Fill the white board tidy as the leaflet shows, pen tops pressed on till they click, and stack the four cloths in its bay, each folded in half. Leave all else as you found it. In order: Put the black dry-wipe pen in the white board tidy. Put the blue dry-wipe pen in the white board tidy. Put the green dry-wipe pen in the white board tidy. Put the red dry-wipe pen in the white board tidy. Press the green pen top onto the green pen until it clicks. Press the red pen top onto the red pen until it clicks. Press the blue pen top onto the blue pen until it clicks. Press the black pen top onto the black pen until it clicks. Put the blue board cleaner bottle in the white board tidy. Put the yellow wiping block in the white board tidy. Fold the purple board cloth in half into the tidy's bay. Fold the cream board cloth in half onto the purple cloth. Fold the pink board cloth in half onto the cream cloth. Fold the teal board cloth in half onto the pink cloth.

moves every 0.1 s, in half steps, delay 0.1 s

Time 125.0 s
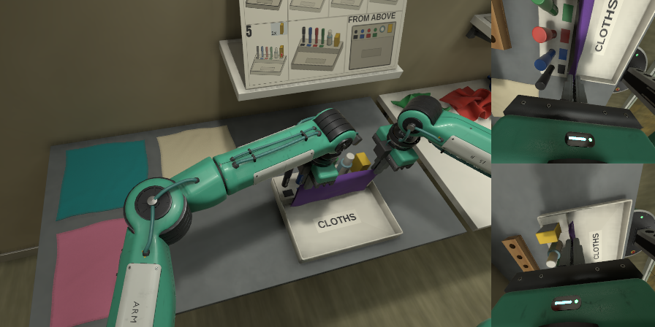C555 R603667361500600500526500404003e669610295 L553666348500600500526500403003e471618302

R500508492502502501500 L500510492
R501512488504502499500 L501514490504500501500
R501516484504500499500 L502516486504500501500
R502518480506500502500 L504518480506500502500
R504518478510500503500 L504520478510500503500
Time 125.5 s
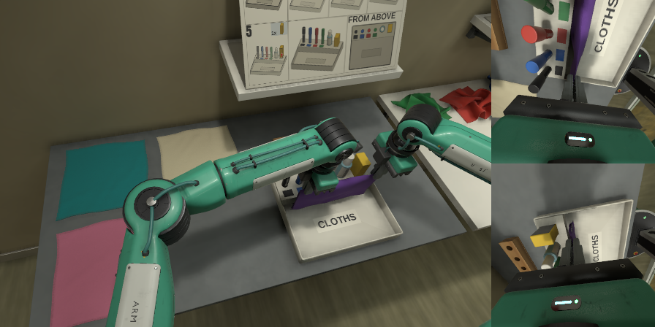C555 R603670359500600503526503403003e671612294 L553670345499600503526503403003e470620302

R505518474510500503500 L505520474510500503500
R506520473510500503500 L506520473510500501500
R506522471510500503500 L506520473510500501500
R506522471510500503500 L506522473510500503500
R506522471510500503500 L506524471512500503500
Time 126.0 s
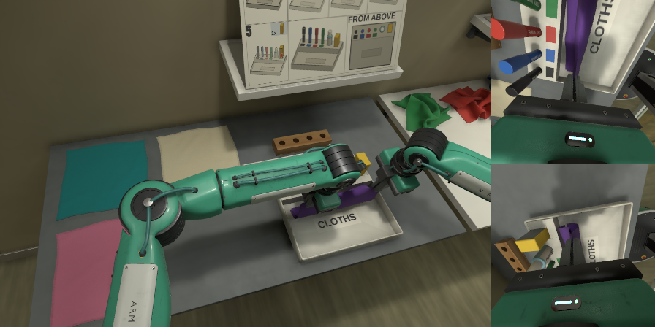C555 R605677352497599512525513404003e677619286 L555677339497599512525513404003e468621302

R507524469512498503500 L507524469512500503500e506496500
R507524469512498503500 L507524469510500503500
R507524469510500503500 L507524469510500503500
R504524470510500503500 L506524473510500503500
R504524472510500503500 L506524473510500503500
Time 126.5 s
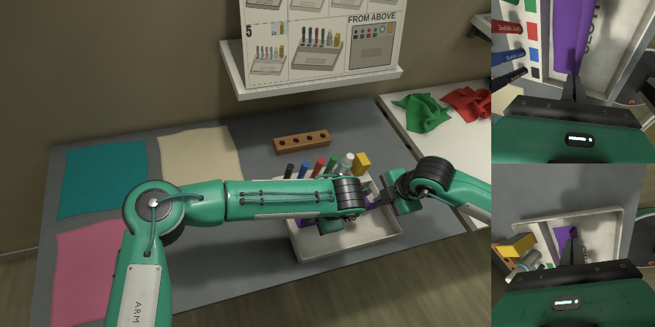C555 R608684344494597522525523406003e683627276 L557684331494597522525523406003e469621302

R505522474508500502500 L505524474508500502500
R505522476506500502500 L505522476508500502500
R504522478506500502500 L502522478506500502500
R505522476506500502500 L502524478506500502500
R505522476508500502500 L504522478506500502500
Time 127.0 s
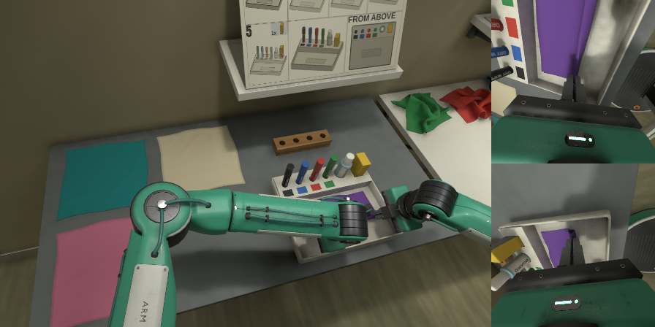C555 R609692337492595529525530408003e687634265 L559692324492595530524531408003e471623303

R504520478508500502500 L507520477506500502500
R503516482 L503518482506500502500
R501510488502500501500 L501512488
R500504494
hold
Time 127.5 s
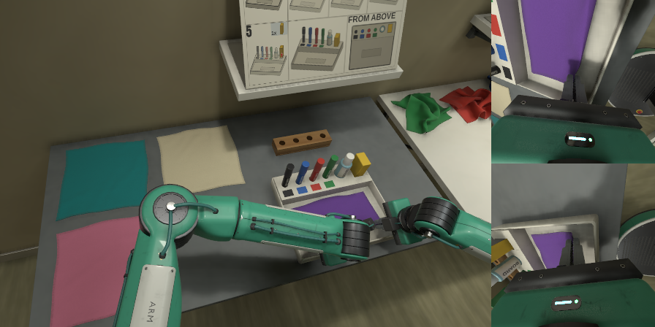C555 R610696334491594532524534409003e689637260 L560696320491594533524534409003e474625303

hold
R498496499502500499517 L498498499502500501517
R498494499 L498496499
R499494498500500500500 L498496499
hold
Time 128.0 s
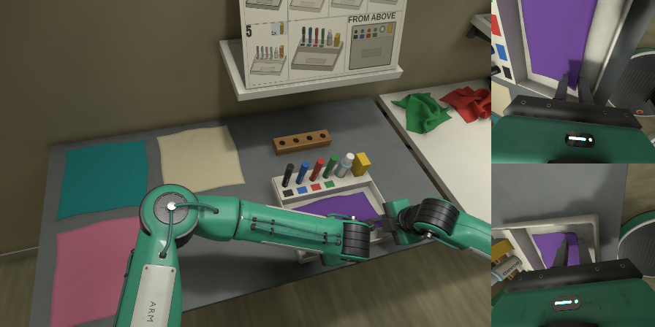C555 R610696334492594533524534409020e689637260 L560696320491594533524534409020e474625303

R501496498
hold
hold
hold
R500486494 L500484494
R501472490500500500503 L501472490501500498503
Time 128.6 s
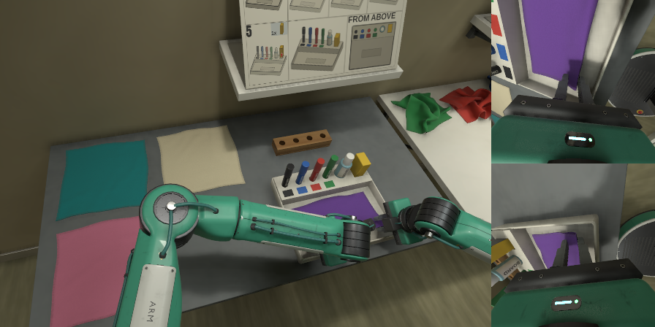C555 R610695334491594533524534409020e689637259 L560695320491594533524535409020e474624303

R502460486 L502460486
R499454483 L498452485e499474498
R488456484 L487452486498498499500e488470497
R472460488500500500507 L470458487498498499507
R444468492492500498500 L442470492490500497500
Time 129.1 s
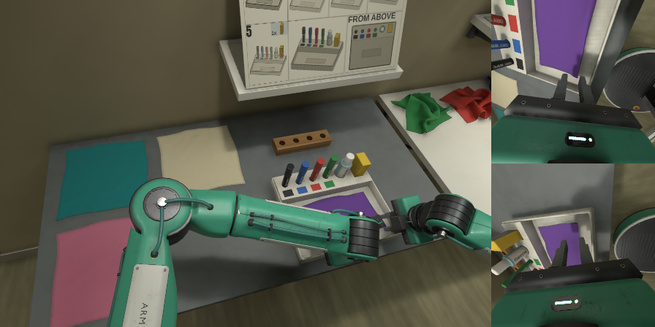C555 R609685330491594533524534409030e689637257 L558684317491594533525534409030e472618302

R421478494483500495504 L420478496483500495504
R407482499481500495500 L407484497481500495500
R405482498483500495504 L405484496483500495504
R408484495485500496500e428430608 L408486495485500496500
R407486497485500496504 L407486497485500496504
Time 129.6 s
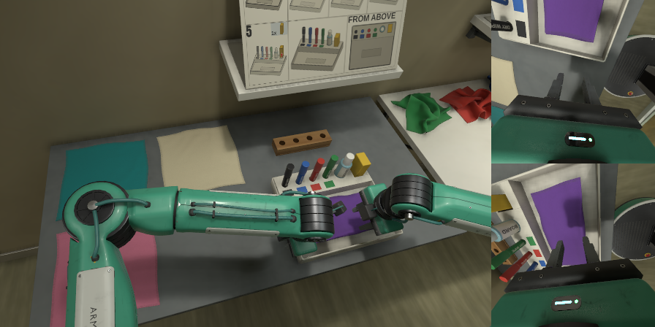C555 R584679330496598517525518405038e674617291 L533678316496598517526518405038e442619298

R406488502487500496500 L406490501485500496500e412504467
R405496504486500498500 L405496504486500498500
R406500509490500499500 L407502507490500499500
R407506511494500498500e406474569 L407508511494500498500
R407512513496500499500e408480561 L407512513496500499500
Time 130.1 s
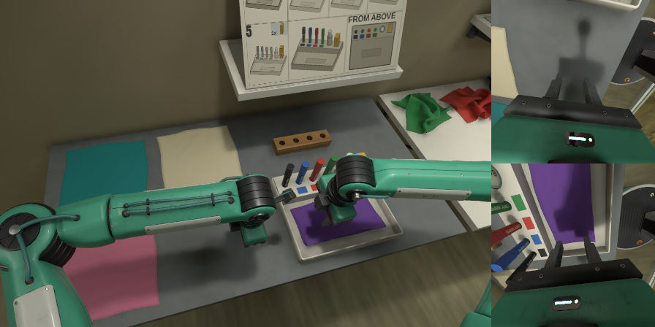C555 R558678333499600507525507403042e648606314 L507678319499600507526507404042e418622288

R406514515496498501500e408490555 L407514513496500499500
R408514518 L408516516496500499500
R408514518498500499500 L408516516496498501500
R408516516496500499500 L408516516496498501500
R412516519496500499500 L410518516496500499500
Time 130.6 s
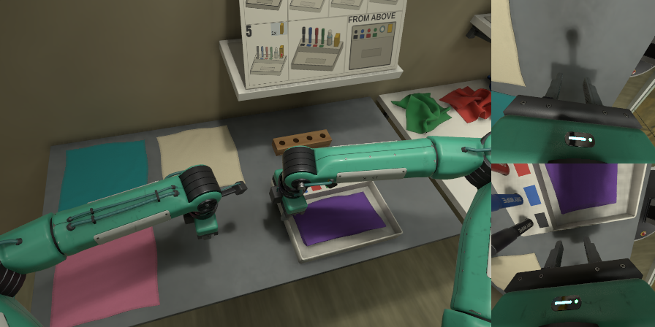C555 R532683338500600502526502403042e622606328 L481683324500600502526502404042e401626275

R420516527498500499500 L418520525496500499500
R428520536498500501500e422516519 L428520534496500499500e477508479
R444522544 L444522542
R460524553 L459522551
R472524561502498501500 L474526557501498502500
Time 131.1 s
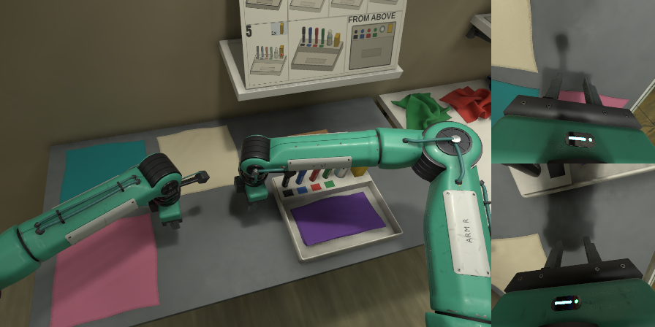C555 R514688347500600500526500403042e605609333 L464689333501600500526499403042e396629269

R482526565 L483526562
R485526567 L484526564502498501500
R486524563502498501500 L485524560
R488518551 L489518547500498500500e525508524
R493512533e479518502 L493512531e524502519
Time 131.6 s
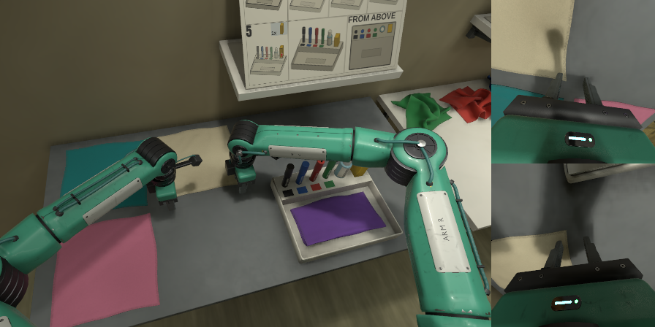C555 R509696365501600500527500404042e595617335 L458696350501600500528499404042e401634275

R498504516e485508502 L498504516
Re494500500
hold
hold
hold
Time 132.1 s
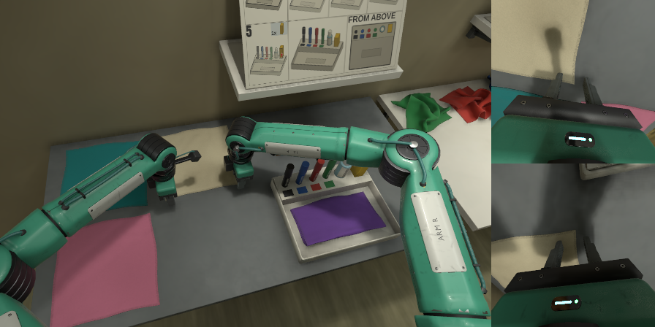C555 R508697369500600501527500404042e592618335 L458698354501600500528499404042e404633277

hold
R502498499 L502496499
R504498499 L504496499
hold
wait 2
R497502512 L499500512
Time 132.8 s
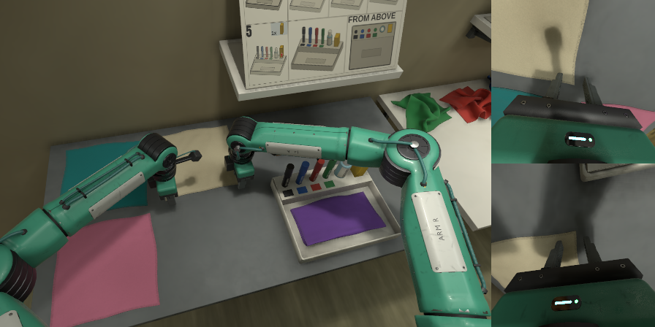C555 R508697369500600501527500404042e592618335 L458697354501600500528499404042e404633278

R492504527498500501500 L494500529
R489504540 L491500545501502502500
R488504551 L489500553
R487504554 L488500557
R487500554 L486500556
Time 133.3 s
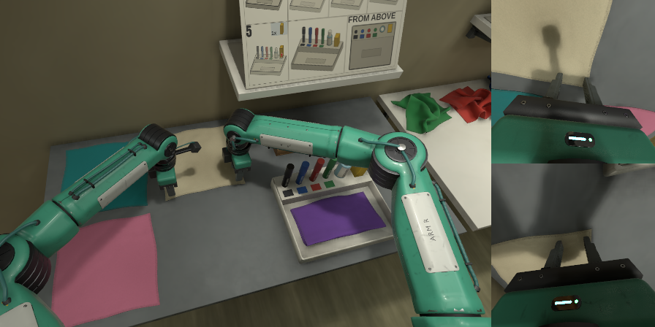C555 R506698378500600499527499404042e587622336 L456698363500600500527500404042e410634282

R486498556 L486498556
R489500555 L486498556
R489500553 L487498554
R491500545 L489498547
R494500527 L494500529
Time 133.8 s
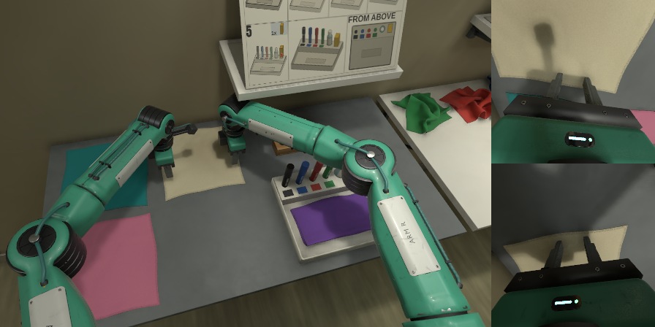C555 R502699394500600499527499404042e573628334 L452698380500600500527500404042e423636291

R497502512 L499502512
R499506502 L499504502
R502508499 L501506498
R502506499 L501506498e510500503
R502508499 L501506498
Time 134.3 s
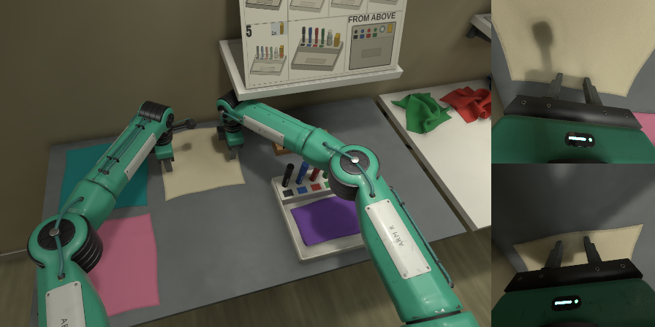C555 R501700398500600499527500404042e567630333 L451700384500600500527500404042e428637293

hold
hold
R502506499500500500495 L501504498500502500495
R502504499500500500490 L501504498500502500490
hold
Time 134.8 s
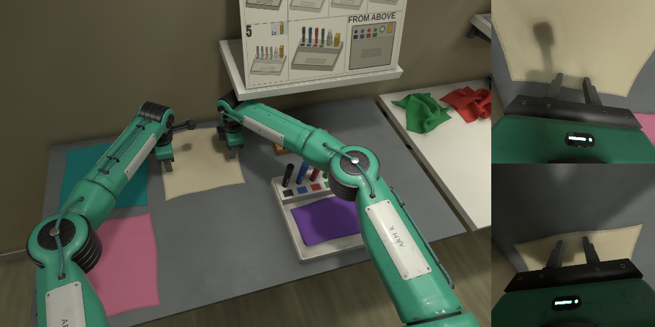C555 R501700398500600500527500404033e567630333 L451700384500600501527501404033e428636293

R503504497500500500497 L501504498498500499497
hold
hold
R503504497500502500490 L501506496500500500492
R503504497500502500490
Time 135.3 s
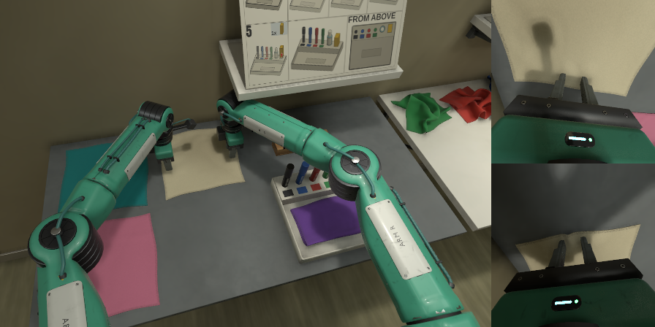C555 R501700398499600500527500404023e568630333 L451700384500600500527500404024e428637293

hold
R502504499498500499494 L501504496499500502490
L501504496499500502490
R501504498500500500500
hold
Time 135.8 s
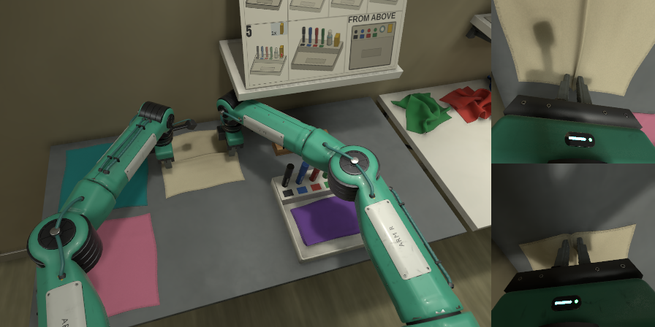C555 R501700398500600499527500404017e567631333 L451700384499600501527501404015e428636293

R503504497500500500493 L501506496498500499495
hold
hold
L501504496500500500500
R502504499500500500495 L501504496500500500495
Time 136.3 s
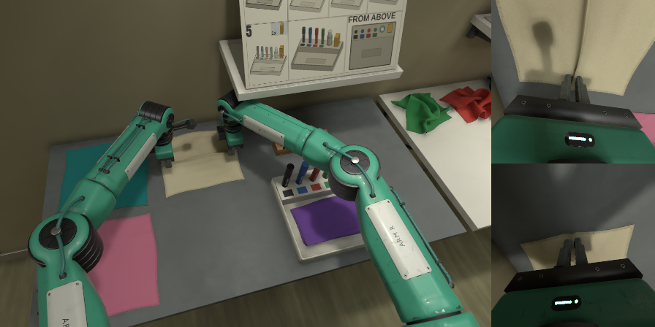C555 R501700398500600500527500404010e567630333 L451700384500600501527501404010e428637293

R502504499500500500495 L501504496500500500495
R503504497
hold
hold
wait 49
R502502492 L500502494
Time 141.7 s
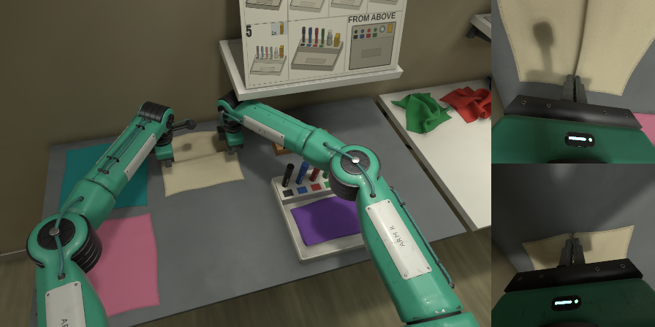C555 R501700398499600500527500404004e568630333 L451700384500600501527501404004e428637293

R500498485 L497500489
R500494479501502498500 L497496482498502499500
R499492473 L495492474
R498490464 L496490463
R500488456 L498490456
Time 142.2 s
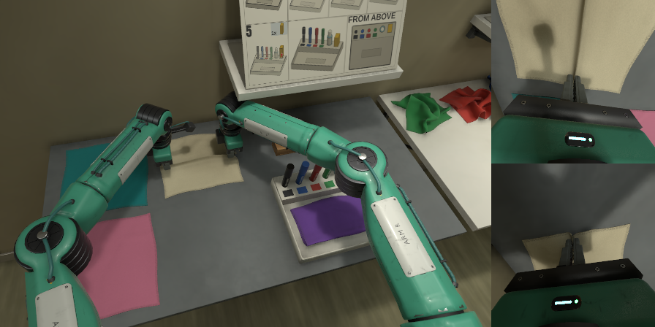C555 R500699394500600500526500404004e571628334 L451699380500600500526500403003e424636291

R502490451 L500490450
R501492446 L500490448
R501490446e520482502 L500490448e465490478
R505486447e520482502 L503488447
R508484448e523482500 L508484448
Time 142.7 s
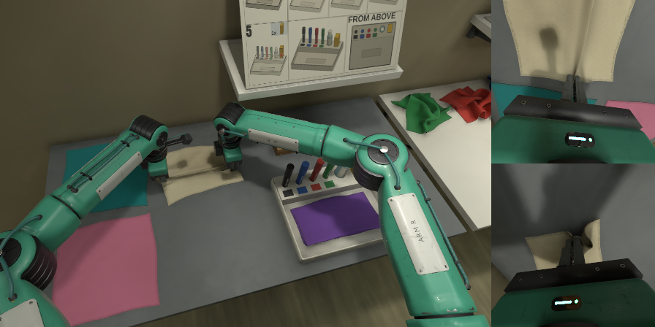C555 R500697380500600501526500403004e579623335 L450696367500600500526500403003e411634283

R512480451 L510480451
R513478454 L511476453
R514474456 L513474456
R513466460 L515466461
R514456466 L514458466
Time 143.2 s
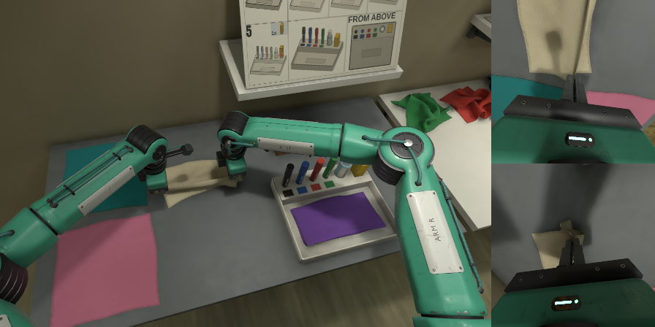C555 R503690366500600501526501403004e589615335 L453690353500600500526500403003e401630275

R512450472 L512450472
R513446477 L513446477e499474498
R515448477 L514446479e502474501
R517446478 L516446480e501476498
R519448476 L520448474e501478498
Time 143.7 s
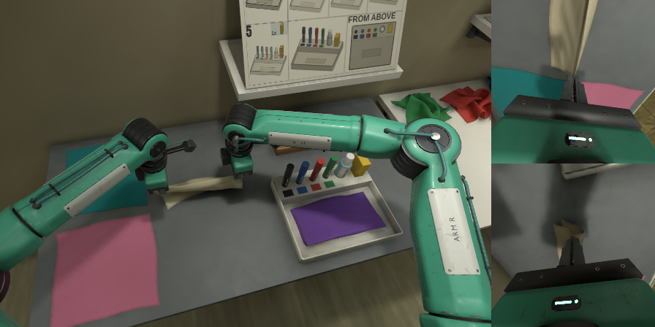C555 R507676360500600500526500403004e595606333 L457675347500600500526500403003e399623273

R522446473 L522446475e504478501
R527448472 L526446474e506476502
R528450473 L528448473e506476502
R527448472 L527450472e506476502
R526450474 L527452472
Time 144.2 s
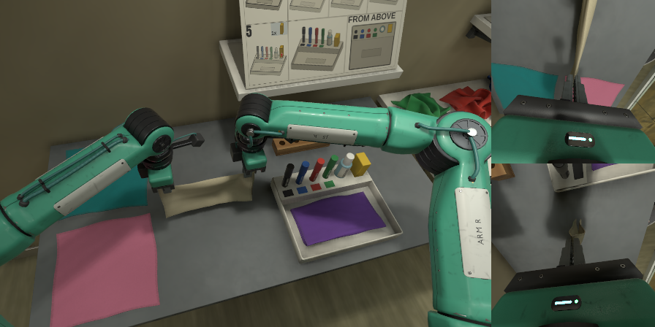C555 R513661353500600501526500403004e604598330 L463661340500600500526500403003e400616272

R521462479 L521460477
R515474483 L515472485
R507486491 L506488493
L503496497
hold
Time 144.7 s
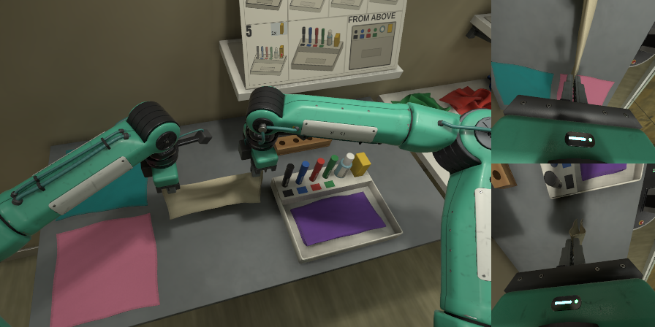C555 R517655349500600500526500403004e607595328 L467655336500600500526500403003e400613272

hold
hold
hold
hold
hold
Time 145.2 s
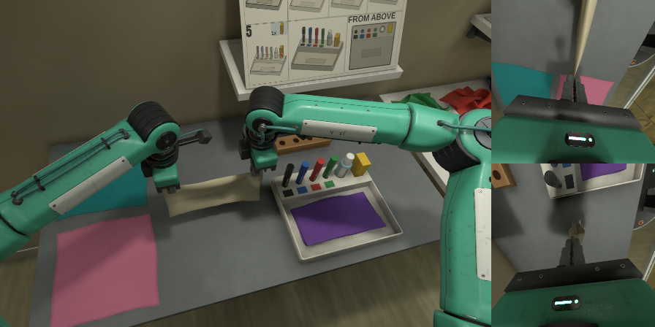C555 R517655349500600500526500403004e607595328 L467655336500600500526500403003e400613272

hold
hold
hold
hold
hold
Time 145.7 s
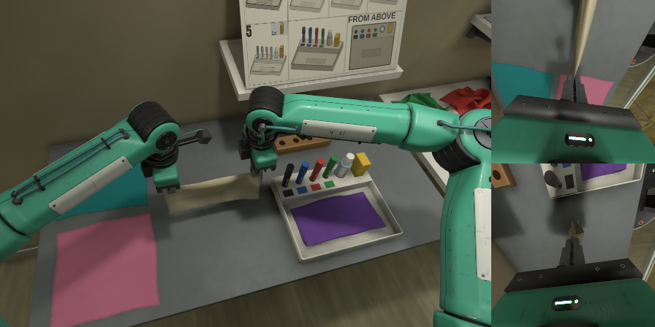C555 R516655349500600500526500403004e607595328 L467655336500600500526500403003e400613272

hold
hold
hold
hold
hold
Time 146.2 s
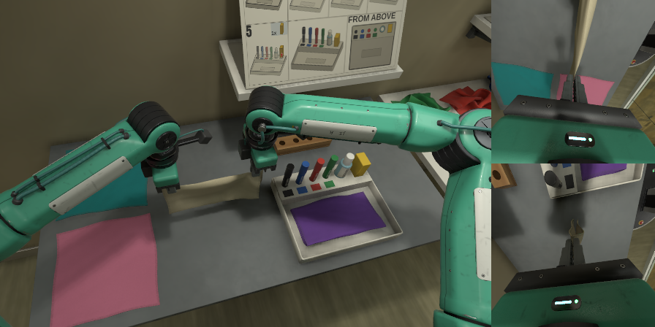C555 R516655349500600500526500403004e607595328 L467655336500600500526500403003e400613272

hold
hold
hold
hold
hold
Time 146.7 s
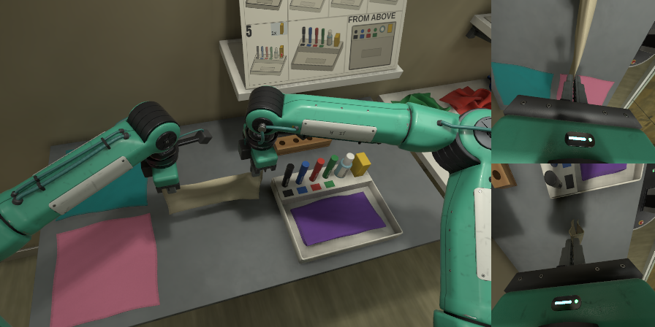C555 R516655349500600500526500403004e607595328 L467655336500600500526500403003e400613272

hold
hold
hold
hold
hold
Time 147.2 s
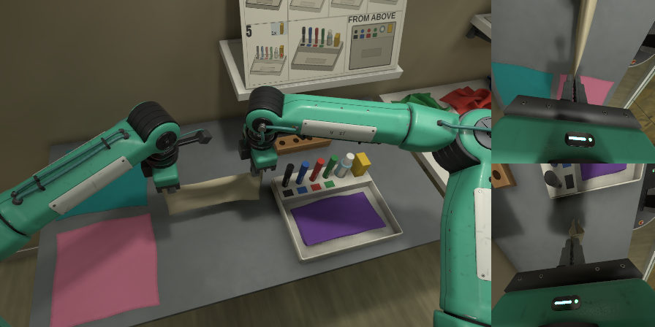C555 R516655349500600500526500403004e607595328 L467655336500600500526500403003e400613272

hold
hold
hold
hold
R521496493 L521496493
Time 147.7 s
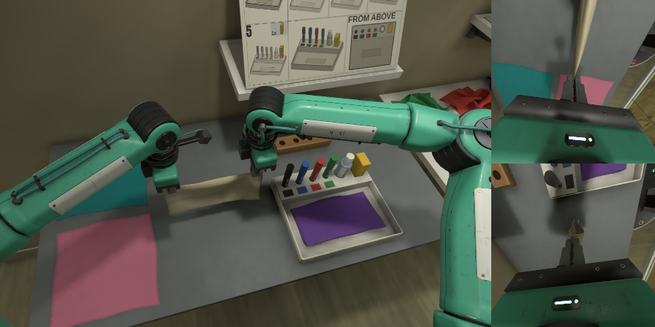C555 R516655349500600500526500403004e607595328 L467655336500600500526500403003e400613272

R543494487 L541494489
R565492483 L565492483
R580492481500502500500e572502481 L578490481
R585492485e575502476 L583492484e546484536
R584492488e574506475 L584494488
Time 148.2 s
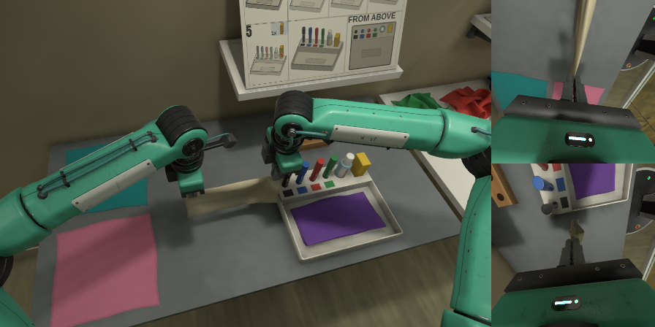C555 R532654346500600500525500403004e620595325 L482654333500600500526500403003e406612277

R584494499e572512475 L584494499500500500500
R583498507e570520474 L583496507
R584498513e564520472 L582498513
R583498515e561518469 L581498515
R581496515e559518469 L581498517
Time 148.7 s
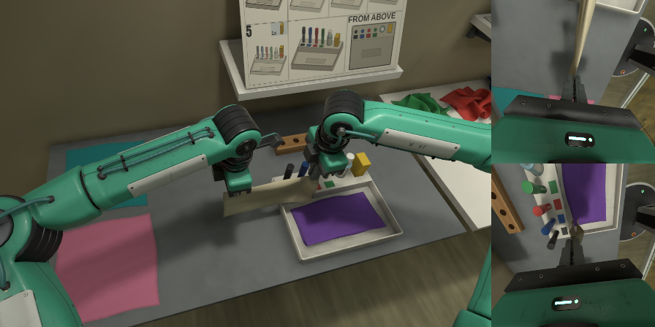C555 R558654348500600500525500403004e645600314 L508653335500600499526499403003e426608289

R581496517e554520470 L582498517
R581498517e550522469 L581498517
R581500517e549524466 L579500516
R581498517e545522467 L581498517
R581496517e543522466 L581498517502500501500
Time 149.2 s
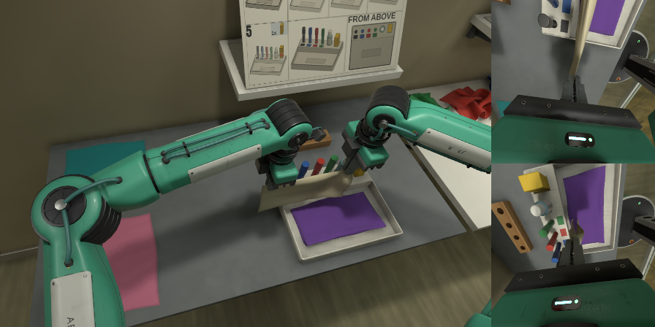C555 R578654352500600500525500403004e657605306 L529653339500600499526499403003e444607296

R581498517e538522467 L579500516
R576502517e533522470 L576502517
R562512515 L562512517
R544524514 L543526516
R527536516 L527538516
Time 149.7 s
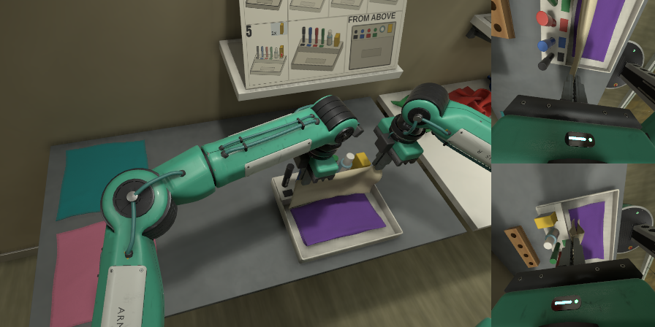C555 R599656357500600500525500403004e668611297 L549656344499600499526500403003e466608300

R517542515 L515542515
R512534510 L509536511
R507522506 L507524506
R502510501 L502512501
hold
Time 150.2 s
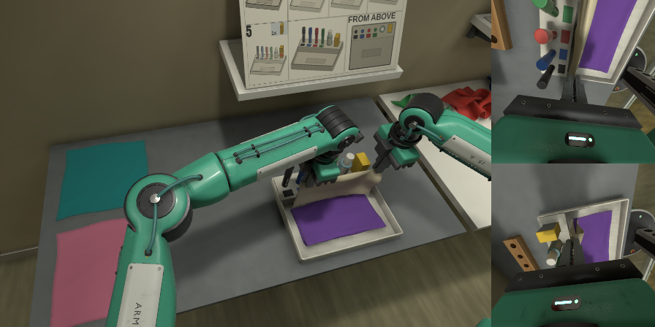C555 R603665361500600499525499403004e670615296 L553665348499600500526500403003e472614302

hold
hold
hold
hold
hold
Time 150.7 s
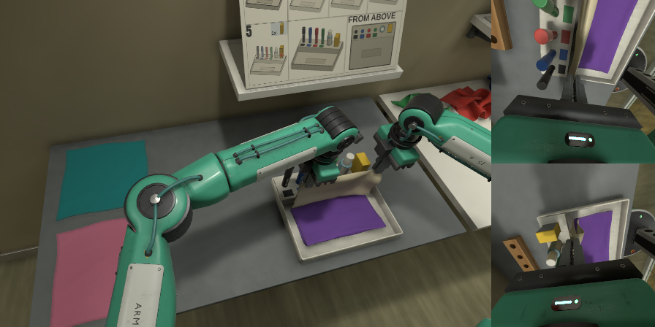C555 R603665361500600500525500403004e670615296 L553665348500600500526500403003e472614302

R497496497 L495498496
hold
hold
hold
R499498498
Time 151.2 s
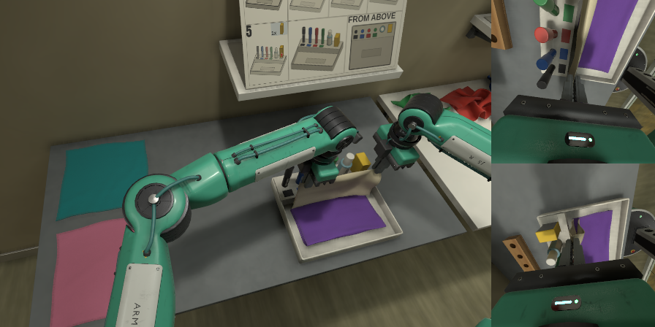C555 R603665361500600500525500403004e670615296 L553665348500600500526500403003e471614302

hold
hold
hold
L499498496
R500500494502500501500 L500500492
R501504488 L502502486502500501500
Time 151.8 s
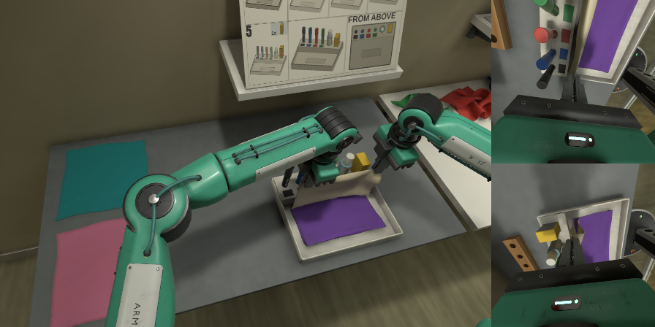C555 R603665361500600500525500403004e670615296 L553665348499600500526500403003e471614302

R503508482504500501500 L504506480504500499500
R504510480506500502500 L507508477506502500500
R504512478506498502500 L505512476506500502500e498496499
R507516477508500502500 L505514476508500502500
R507520477508500502500 L505518476508500502500
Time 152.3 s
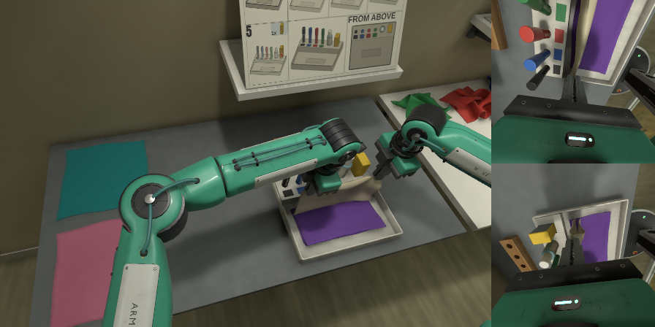C555 R604668357499600503526504404004e673618292 L554668343499600504526504403003e470614302

R505520474508500502500 L505522474508500502500
R503520474508500502500 L505522474508500502500
R505522474508500502500 L505522474508500502500
R506524473510500503500 L506524473510500503500
R506526471512500503500 L506526471512500501500
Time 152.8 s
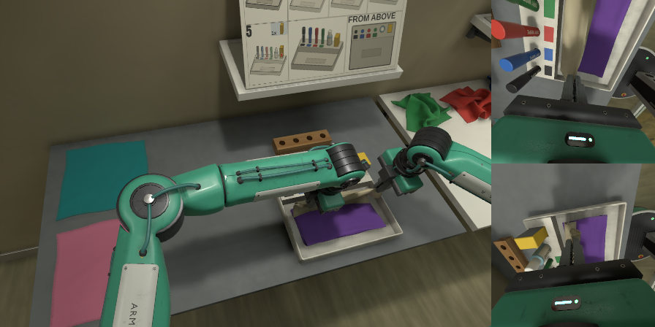C555 R606675350497599512526513404004e680624282 L556675336497599512525513404003e469615302

R506528471512500503500 L507526469512500501500
R506528471510500503500 L506528471510500503500e506500500
R506528471510500503500 L506530471510500503500e515498500
R506526471510500503500 L506528473510500503500
R506524473508500502500 L503524474508500502500
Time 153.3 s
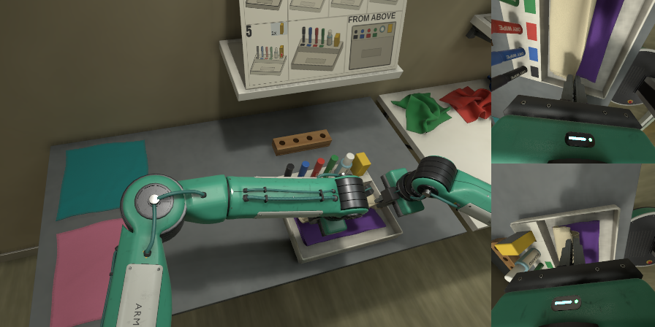C555 R608683343494598521525522406004e684629274 L558683329495597522525523406003e470614302

R505524476508500502500 L503524474506500502500
R504524478508500502500 L505524476506500502500
R505524476506500502500 L507524477506500502500
R505524476506500502500 L504524478506500502500
R504522478506500502500 L504524478506500502500
